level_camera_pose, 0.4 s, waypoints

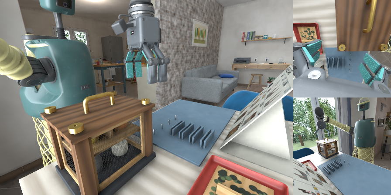R -8 65 384, 1 100 -1, -52 1 85, 112. Base. Camera 328, -1 29 96, 100 3 0
R498516346501600499448501585112 B500500500

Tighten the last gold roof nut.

R498501346500600499448501585112
